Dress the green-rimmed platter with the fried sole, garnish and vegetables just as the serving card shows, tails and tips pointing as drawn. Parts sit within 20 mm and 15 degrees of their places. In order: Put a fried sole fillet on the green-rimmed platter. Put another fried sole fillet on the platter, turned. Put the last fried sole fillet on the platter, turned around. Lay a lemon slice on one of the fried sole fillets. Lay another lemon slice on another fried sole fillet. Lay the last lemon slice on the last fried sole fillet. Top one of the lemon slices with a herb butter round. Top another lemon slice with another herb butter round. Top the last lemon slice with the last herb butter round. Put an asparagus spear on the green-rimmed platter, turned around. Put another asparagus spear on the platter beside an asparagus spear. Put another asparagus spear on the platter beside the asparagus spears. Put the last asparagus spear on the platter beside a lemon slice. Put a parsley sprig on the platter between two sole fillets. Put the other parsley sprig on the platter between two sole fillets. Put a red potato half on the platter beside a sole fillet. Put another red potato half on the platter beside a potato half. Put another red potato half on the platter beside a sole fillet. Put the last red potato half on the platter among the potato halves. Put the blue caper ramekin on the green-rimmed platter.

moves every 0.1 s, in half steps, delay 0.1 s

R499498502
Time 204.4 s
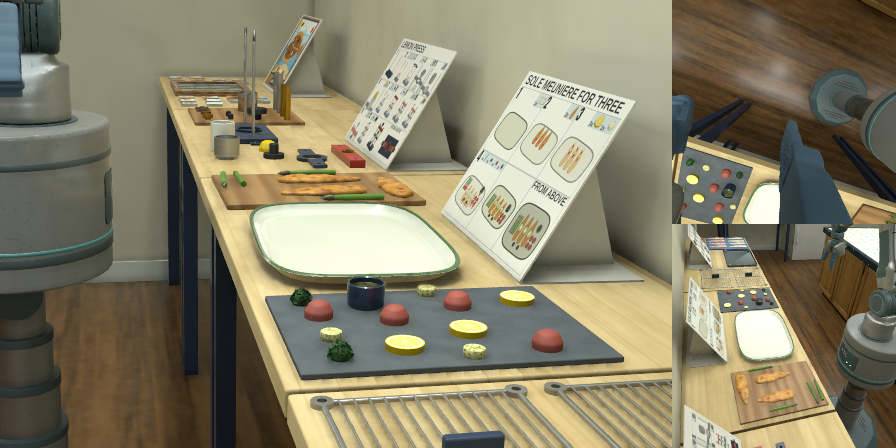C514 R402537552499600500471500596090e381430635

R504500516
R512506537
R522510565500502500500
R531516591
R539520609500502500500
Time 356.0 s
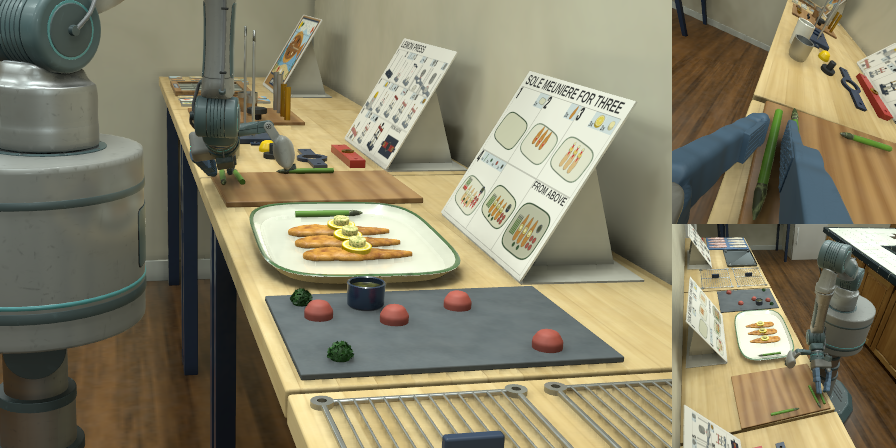C514 R448598750497552585598484513019e445469689

R498508498
hold
hold
R500502498500500500488
hold
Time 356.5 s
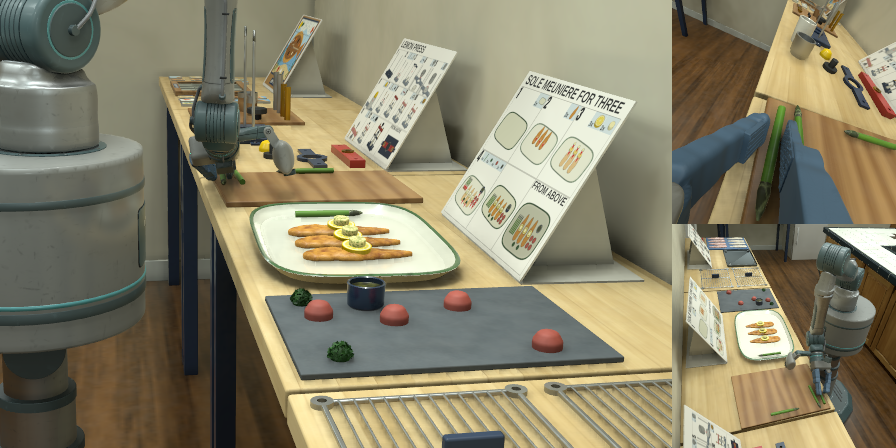C514 R448598750497552585598485513018e446470690

hold
hold
hold
hold
R503480490498496498500
R510460481498490498500
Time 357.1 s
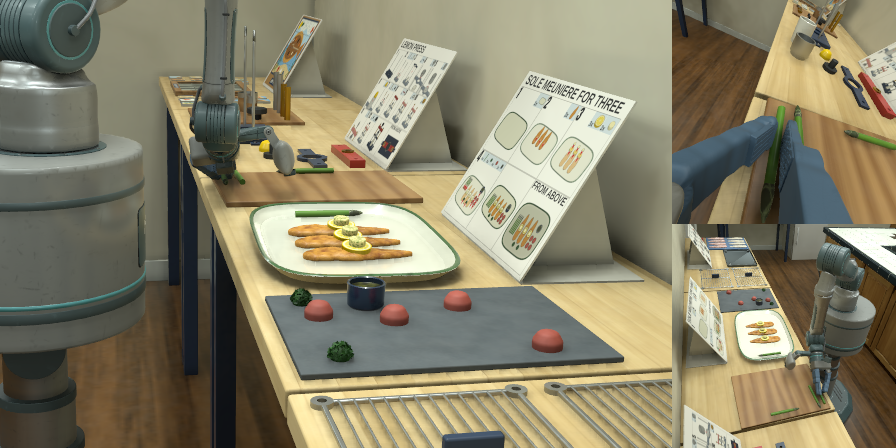C514 R448597750496552585598484514009e446468688

R528454455500470500500
R547462428502452502500
R561476409502442502500
R560488406500440500500
R560494402500436500500
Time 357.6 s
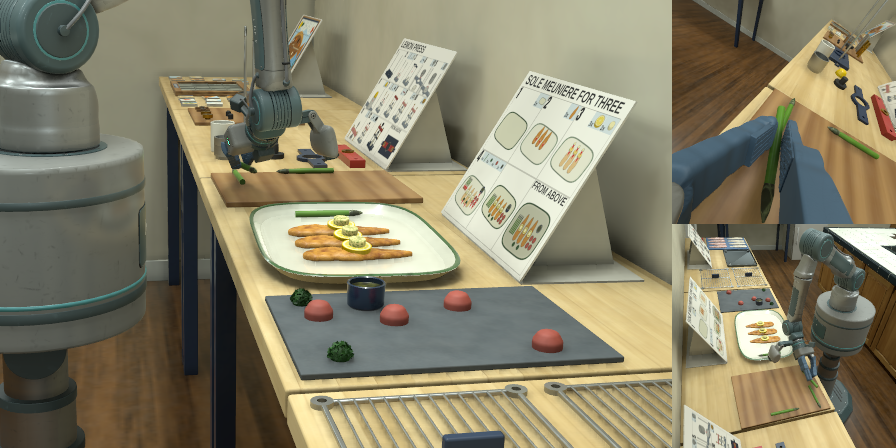C514 R460589732462552577584484552009e464464667

R563498396500432500500
R570500387498430499500
R572500385499430499500
R572500386499430498500
R571502386499430498500
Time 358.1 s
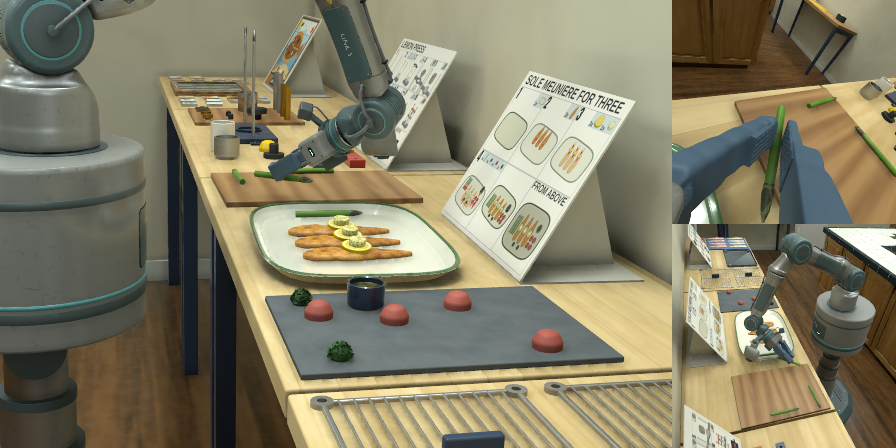C514 R479589702424552539536483592009e479477655

R570508391498434501500
R564514400498438501500
R553524418498450500500
R538534439498462500500
R520538463500476500500
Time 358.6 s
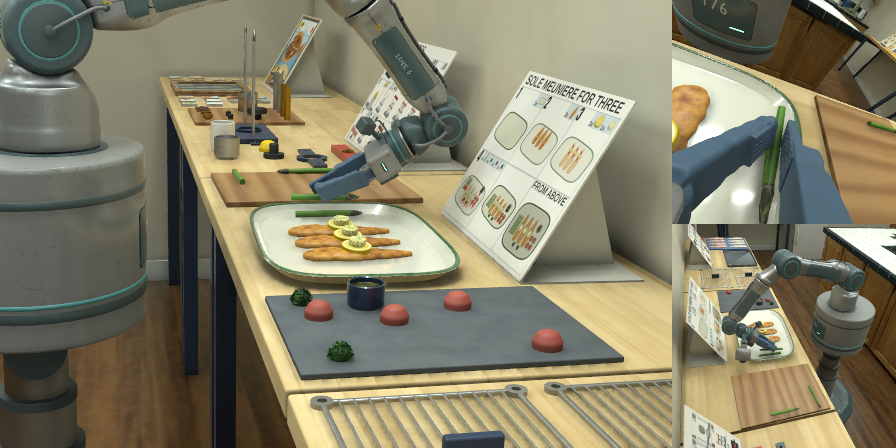C514 R495594679415552498488484598009e486495654

R505534487
R498522498
hold
hold
R498498500
